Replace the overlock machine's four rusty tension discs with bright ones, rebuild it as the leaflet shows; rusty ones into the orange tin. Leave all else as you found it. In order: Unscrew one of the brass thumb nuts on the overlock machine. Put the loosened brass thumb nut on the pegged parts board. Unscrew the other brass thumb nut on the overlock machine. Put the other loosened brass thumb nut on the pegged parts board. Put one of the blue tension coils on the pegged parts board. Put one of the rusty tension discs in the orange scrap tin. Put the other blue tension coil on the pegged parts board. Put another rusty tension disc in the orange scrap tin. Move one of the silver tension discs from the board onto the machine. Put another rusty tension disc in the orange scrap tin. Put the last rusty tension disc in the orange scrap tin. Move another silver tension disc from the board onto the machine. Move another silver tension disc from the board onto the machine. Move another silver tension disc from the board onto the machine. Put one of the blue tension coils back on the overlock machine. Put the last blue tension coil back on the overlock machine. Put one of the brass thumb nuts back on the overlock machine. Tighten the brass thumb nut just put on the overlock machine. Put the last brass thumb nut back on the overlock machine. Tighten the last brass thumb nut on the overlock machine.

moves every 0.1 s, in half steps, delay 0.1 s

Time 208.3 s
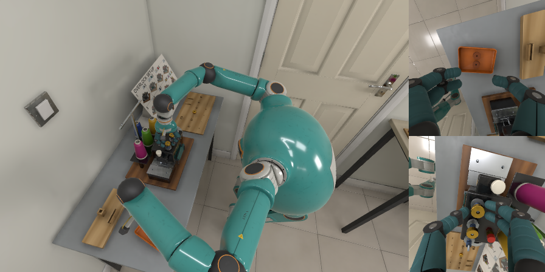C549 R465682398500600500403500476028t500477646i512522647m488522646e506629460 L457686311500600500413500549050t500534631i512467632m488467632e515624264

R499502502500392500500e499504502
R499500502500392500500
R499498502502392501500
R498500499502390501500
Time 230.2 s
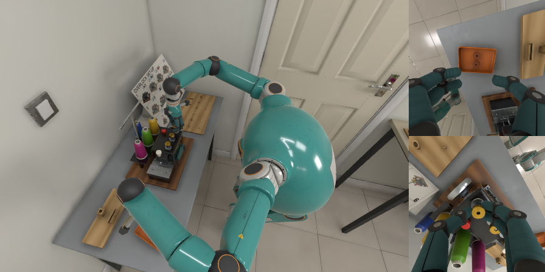C549 R470681425500600500555500417014t500485645i512516646m488516647e514633485 L457686311500600500413500549050t500534631i512467632m488467632e515624264

R503502504500608500500
R504502502500608500500e504486502
R504500502500608500500t500516493m500485494
R502500501500608500500
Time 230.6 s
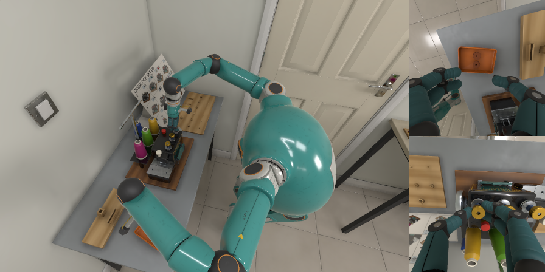C549 R471682425500600500467500406014t500485645i512516646m488516647e515630485 L457686311500600500413500549050t500534631i512467632m488467632e515624264

R502502501500608500500
R502502501500606500500e502486501
R503500499500608500500
R503500499500608500500
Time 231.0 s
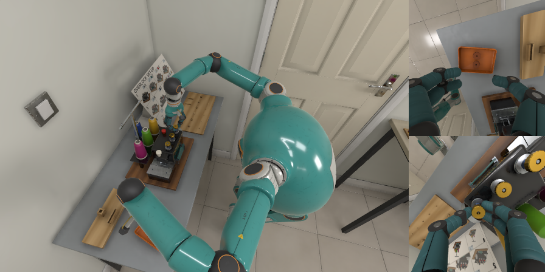C549 R471682425500600500409500459014t500485645i512516646m488516646e515628485 L457686311500600500413500549050t500534631i512467632m488467632e515624264

R503500499500608500500e504486500
R503500499500608500500
R501500498500608500500
R500500500500608500500e502486496
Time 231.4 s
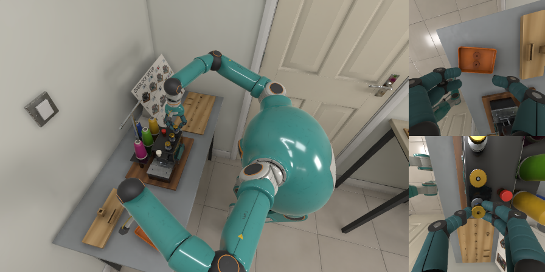C549 R471682424500600500408500538014t500485645i512517646m488516646e515626485 L457686311500600500413500549050t500534631i512467632m488467632e515624264

R500500500500608500500
R500500500500608500500
R498500499499606502500e504486497
R498500499499608502500
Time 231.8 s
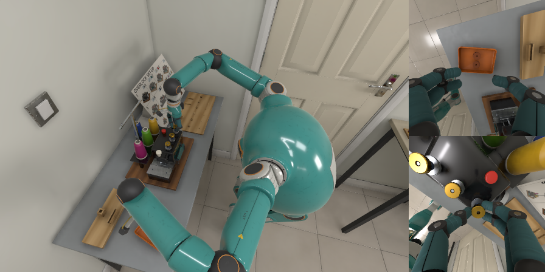C549 R471682424500600500464500593014t500484645i512516646m488516646e516623484 L457686311500600500413500549050t500534631i512467632m488467632e515624264

R499500502500608500500e504480495
R497500501500600500500
R499500502500562500500
R499500502500522500500
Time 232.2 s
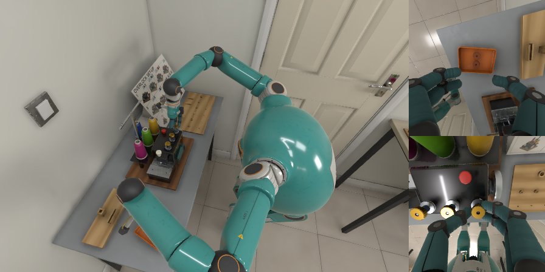C549 R471682423500600500529500596014t500484646i512516646m488516646e516619483 L457686311500600500413500549050t500534631i512467632m488467632e515624264

R500500500500504500500
hold
Rt500512495i500491497m500490496
Rt500504499i500497499m500496499
R500498500500496500500t500499500i500501500m500501500
R500498500500488500500t500498500i500502500m500502500
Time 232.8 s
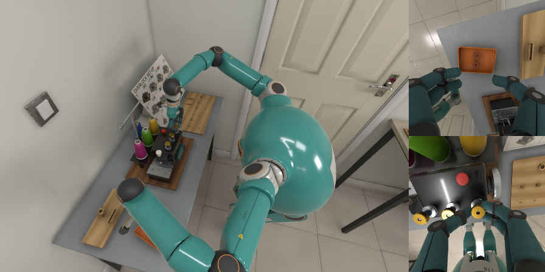C549 R471682424500600500531500595016t500483646i512517646m488516646e516619483 L457686311500600500413500549050t500534631i512467632m488467632e515624264

R502500501500472500500t500497500i500503500m500503500
R502500501500438500500t500496500i500504500m500504500
R502500501500408500500t500495499i500504500m500504500
R502500501500396500500t500497499i500502500e497508501
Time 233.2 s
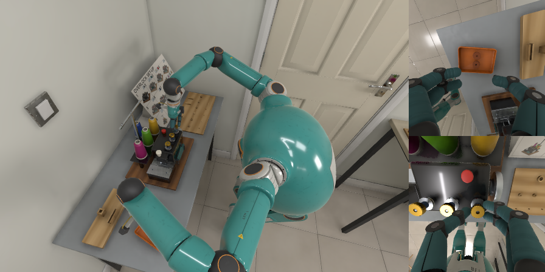C549 R471681424500600500497500600024t500479646i512520647m488520647e516622484 L457686311500600500413500549050t500534631i512467632m488467632e515624264

R503500499501394498500
R503500499501392498500
R502500501500390500500
R499500502500390500500
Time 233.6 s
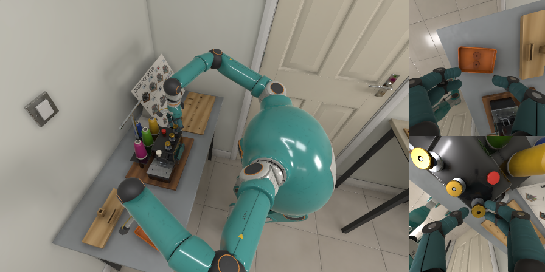C549 R472681424501600500433500574028t500477645i512522647m488522647e515624484 L457686311500600500413500549050t500534631i512467632m488467632e515624264

R501500503500392500500e497510501
R500500500500392500500
R501500503500392500500
R501500503501392498500e498512504
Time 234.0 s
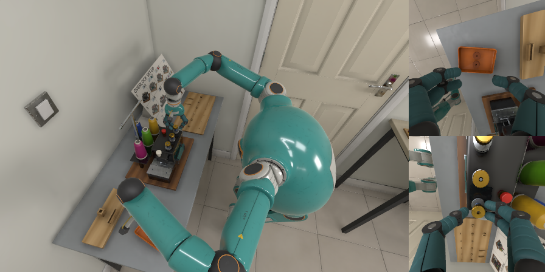C549 R471681424500600500400500501028t500477645i512522647m488522647e515627485 L457686311500600500413500549050t500534631i512467632m488467632e515624264

R499500502501390498500
R497500501500392500500
R497502501500392500500e499508502
R498500499500390500500
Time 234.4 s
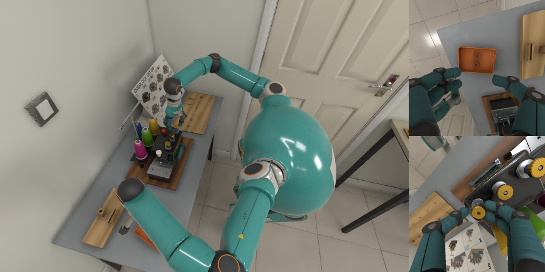C549 R471681425500600500439500421028t500477645i512522647m488522647e514630485 L457686311500600500413500549050t500534631i512467632m488467632e515624264

R498500499500392500500
R498500499500392500500
R497500501501392498500e500504500
R498500499500392500500
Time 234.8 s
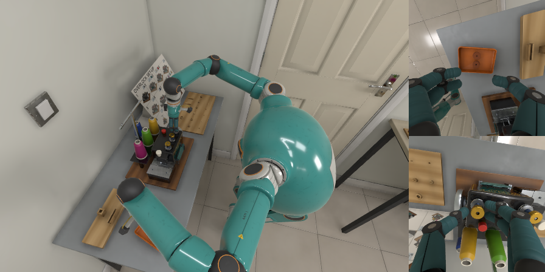C549 R471681425500600500516500401028t500477645i512522647m488522647e514632485 L457686311500600500413500549050t500534631i512467632m488467632e515624264

R498500499500392500500
R500502500503392499500
R498500499502392501500e497502496
R499500497500390500500
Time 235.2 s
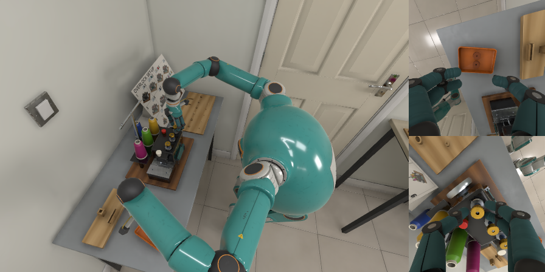C549 R471681425501600500583500444028t500477645i512522647m488522647e513634484 L457686311500600500413500549050t500534631i512467632m488467632e515624264

R499500497500390500500
R499500497500392500500
R501500498501392498500
R501500498501392498500e500504500
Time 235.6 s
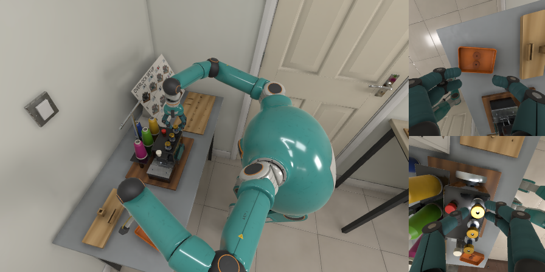C549 R470681424500600500597500522028t500477645i512522647m488522647e513636484 L457686311500600500413500549050t500534631i512467632m488467632e515624264

R501500498500400500500
R501500498500436500500
hold
R500500500500496500500
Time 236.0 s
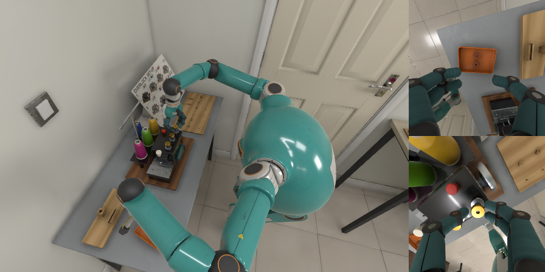C549 R471682424501600500569499573028t500477645i512522647m488522647e512637484 L457686311500600500413500549050t500534631i512467632m488467632e515624264

hold
hold
R499498502500502500500t500503500i500496500m500496500
R499498502500504500500t500504500i500495500m500495500
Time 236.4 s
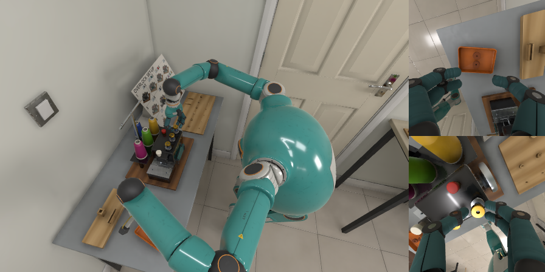C549 R471681424501600500569499573027t500477645i512521647m488521647e512637484 L457686311500600500413500549050t500534631i512467632m488467632e515624264

R499498502500508500500t500504500i500495500m500495500
R499500502500518500500t500504500i500495500m500495500
R496500503500552500500t500504500i500495500m500495500
R496500503499590502500t500499500i500499500m500499500e502488501
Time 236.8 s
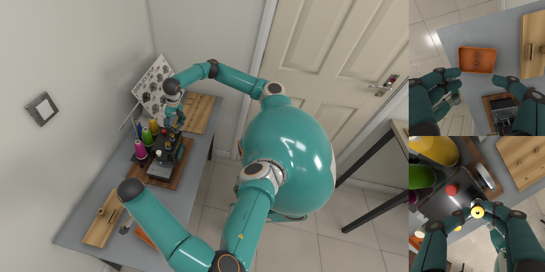C549 R470681424501600500582499557018t500481645i512516647m488517647e513637484 L457686311500600500413500549050t500534631i512467632m488467632e515624264

R499500502499606502500t500505498i500496498m500494497
R499500502500610500500t500511495i500492496m500489495
R500502500500608500500t500515494i500489496m500486495
R500500500500608500500i500490496e502490501
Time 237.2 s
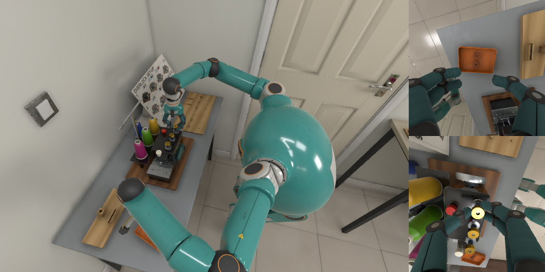C549 R470681425500600500598500480015t500484644i512514646m488517647e513635484 L457686311500600500413500549050t500534631i512467632m488467632e515624264

R500500500499610502500m500486495
R499500502499610502500 L500500500
R499500502500610500500e504486502
R499500502500610500500
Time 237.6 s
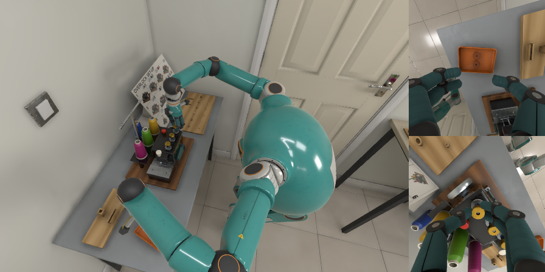C549 R471681425501600500552500414014t500484644i512514646m488517647e514633485 L457686311500600500413500549050t500534631i512467632m488467632e515624264

R499500502500610500500
R497500501499610502500
R497500501499610502500e504486502
R499500502500610500500
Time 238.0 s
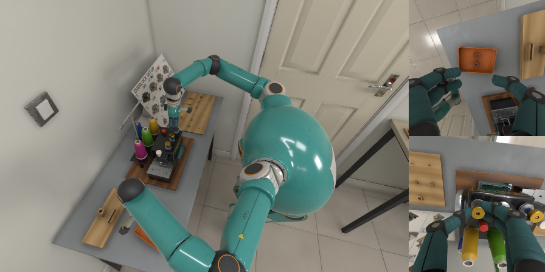C549 R471681425500600500472500404014t500484644i512514646m488517647e514631485 L457686311500600500413500549050t500534631i512467632m488467632e515624264

R499500502502610501500
R498500504502610501500
R498500504500610500500e502486501
R498500504500610500500
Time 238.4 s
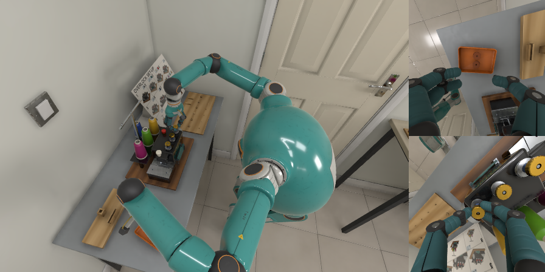C549 R471681424501600500410501456014t500484644i512514646m488517647e515629485 L457686311500600500413500549050t500534631i512467632m488467632e515624264

R498500504500610500500
R498500504500610500500e504482497
R498500504502610501500
R498500504502612501500
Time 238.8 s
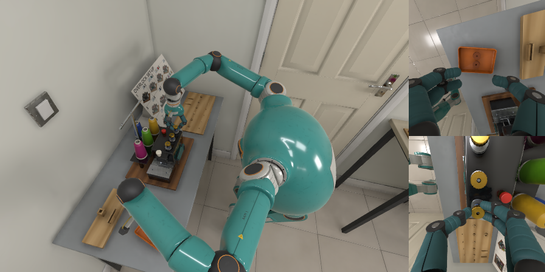C549 R471681424501600500407500536014t500483644i512514646m488516647e515625484 L457686311500600500413500549050t500534631i512467632m488467632e515624264

R500500504500610500500
R500500504499610502500e504486500
R500500504500610500500
R500500504500610500500e504484497
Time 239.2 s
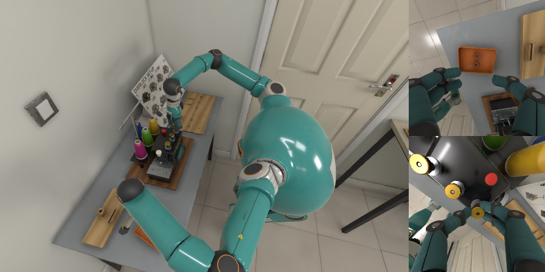C549 R471682424500600500463500593014t500483644i512513645m488516646e516623484 L457686311500600500413500549050t500534631i512467632m488467632e515625264

R501500503500610500500
R501500503500602500500
R501500503500564500500e504486497
hold
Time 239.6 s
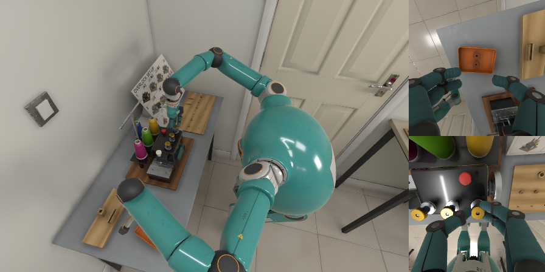C549 R470682424500600500530500595014t500483645i512513645m488516646e516620483 L457686311500600500413500549050t500534631i512467632m488467632e515624264

hold
hold
Rt500507498i500496499m500493498
R502500501500496500500t500501500i500500501m500499500
R502500501500488500500t500499500i500501500m500501500
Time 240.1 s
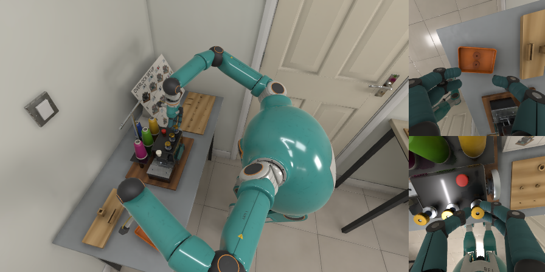C549 R470681424500600500531500595016t500482645i512514646m488517647e516620483 L457686311500600500413500549050t500534631i512467632m488467632e515624264

R502500501501472498500t500498500i500503500m500503500
R503500499501438498500t500497499i500504499m500504499
R503502499500408500500m500503500
R502502501500394500500m500502500
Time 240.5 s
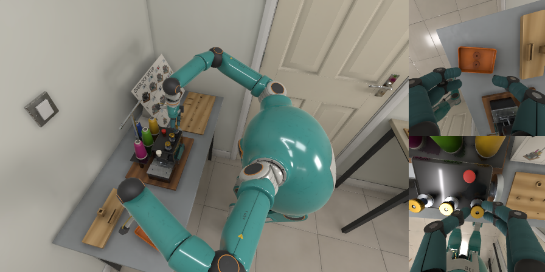C549 R471682424500600500488500599023t500479645i512517646m488520646e516622484 L457686311500600500413500549050t500534631i512467632m488467632e515624264

R502500501500392500500i500502500m500502500e500508504
R502500501500392500500t500499501i500503501
R502498501500392500500i500503501
R501500503501392498500t500499501
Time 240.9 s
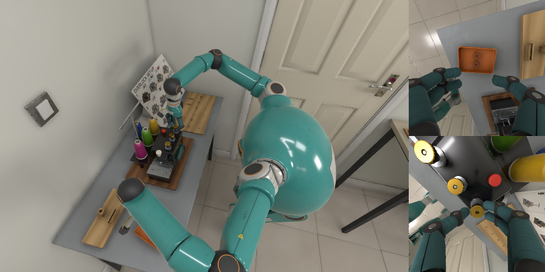C549 R471682424500600500426500567025t500478645i512520646m488522646e516624484 L457686311500600500413500549050t500534631i512467632m488467632e515624264

R501500503501392498500e496514500
R500500500500392500500i500501500
R500500500500390500500e500506500
R499502502500390500500
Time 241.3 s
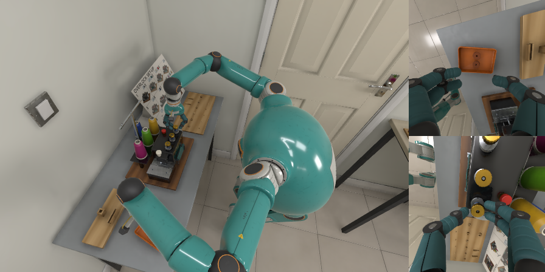C549 R471682425501600500402501481027t500477645i512521646m488522646e515627485 L457686311500600500413500549050t500534631i512467632m488467632e515624264

R499500502500392500500
R499500502500392500500
R499500502501392498500
R497500501501392498500e498508499
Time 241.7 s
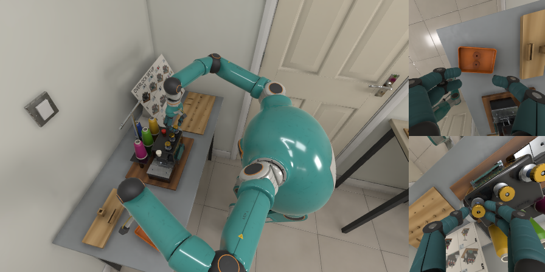C549 R471681425500600500446500416027t500477645i512522646m488522646e514631485 L457686311500600500413500549050t500534631i512467632m488467632e515624264

R498500499500390500500
R498500499500390500500
R498502499500392500500e498506499
R498500499500392500500
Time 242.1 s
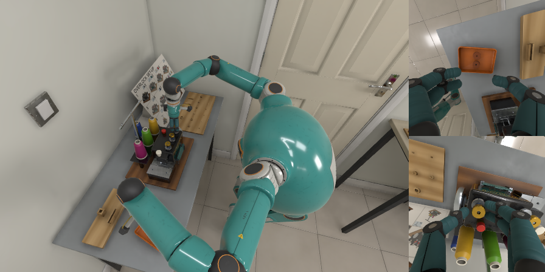C549 R471681425500600500516500401027t500477645i512522646m488522646e514632485 L457686311500600500413500549050t500534631i512467632m488467632e515624264

R498500499500392500500
R498500499500392500500
R498500499502392501500e497502496
R499500497502390501500
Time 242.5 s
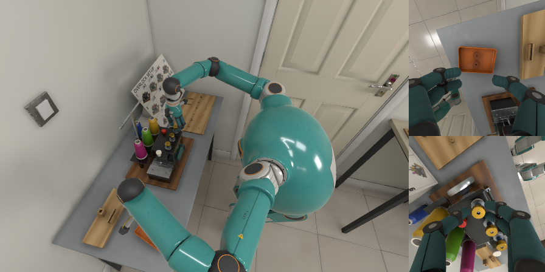C549 R470682425500600500588500452027t500477645i512522646m488522646e513634485 L457686311500600500413500549050t500534631i512467632m488467632e515624264

R499500497501390498500
R501500498501392498500
R501500498500392500500e500502500
R501500498500392500500
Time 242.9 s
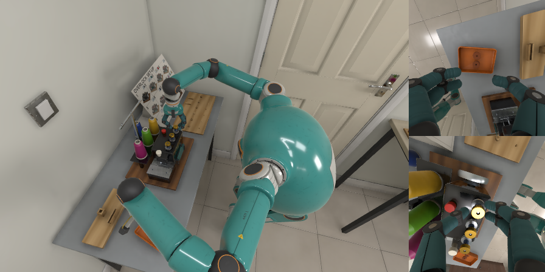C549 R470682424500600500595499532027t500477645i512522646m488522646e513636484 L457686311500600500413500549050t500534631i512467632m488467632e515624264

R501500498500400500500
R501502498500438500500
R500500500500476500500
hold
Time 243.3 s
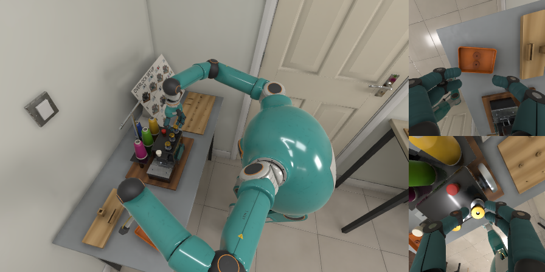C549 R470682424500600500569500573027t500477645i512522646m488522646e513637484 L457686311500600500413500549050t500534631i512467632m488467632e515624264

hold
R500500500500502500500t500504500i500496500m500496500
R500498500500504500500t500505500m500495500
R500498500500508500500t500505500i500496500
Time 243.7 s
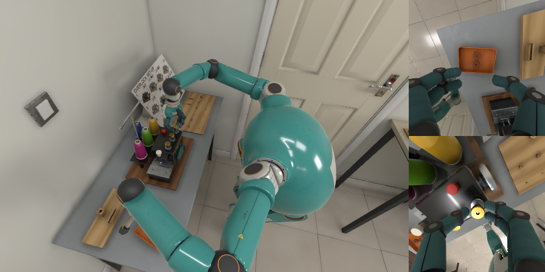C549 R470682424500600500569500572022t500480645i512519646m488519646e513637484 L457686311500600500413500549050t500534631i512467632m488467632e515624264

R500500500500518500500t500505500i500496500m500495500
R500500500500554500500t500500499i500496500m500495500
R499500502500590500500t500502499i500499500m500499500e502490501
R499500502500606500500t500508497i500496498m500496498
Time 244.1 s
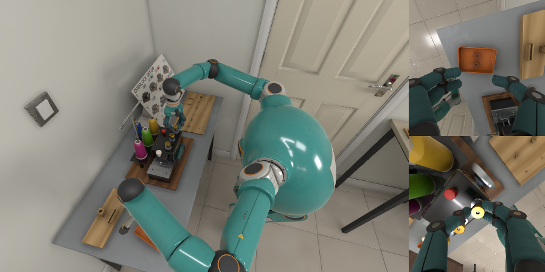C549 R470681424501600500592499540018t500481645i512516647m488517647e513636484 L457686311500600500413500549050t500534631i512467632m488467632e515624264

R497500501499610502500t500514495i500492497m500491496
R499500502499610502500t500517493i500489496m500487495
R501500503500610500500t500515494m500487495e502488501
R502500501500608500500i500489496
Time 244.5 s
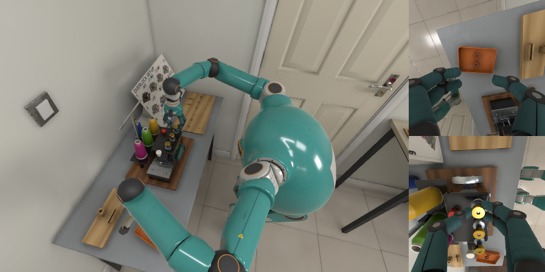C549 R470682425500600500592500460015t500484645i512516646m488517646e513634485 L457686311500600500413500549050t500534631i512467632m488467632e515624264

R502500501500610500500m500487495
R502500501500610500500e505490504
R502500501500610500500
R502500501500610500500
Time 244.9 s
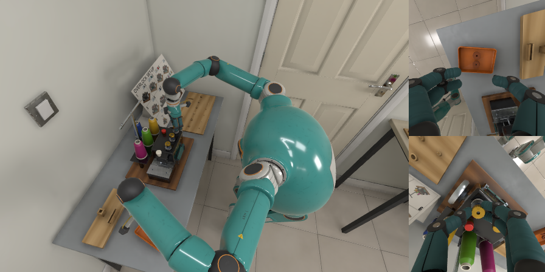C549 R471682425501600500542500409015t500484645i512516646m488517646e514633485 L457686311500600500413500549050t500534631i512467632m488467632e515624264

R500500500499610502500e504486502
R500500500499610502500
R500500500500610500500
R500500500500610500500
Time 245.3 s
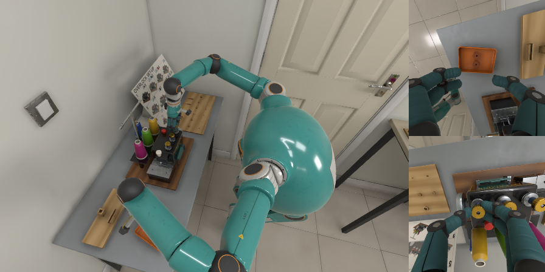C549 R471682425500600500462500408015t500484645i512516646m488517646e514631485 L457686311500600500413500549050t500534631i512467632m488467632e515624264

R500500500500610500500e503484499
R500500500500610500500
R500500500500610500500
R498500499500610500500
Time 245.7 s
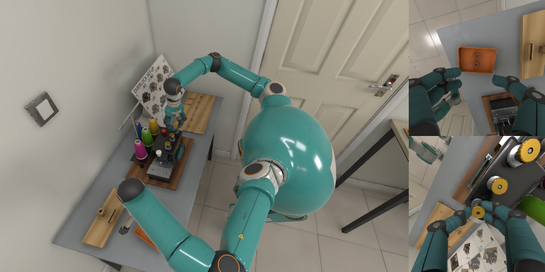C549 R471682424501600500406501466015t500484645i512516646m488517646e515628485 L457686311500600500413500549050t500534631i512467632m488467632e515624264

R498500499502608501500e502488496
R498500499501610503500
R497500501499610502500e504482497
R497500501500610500500
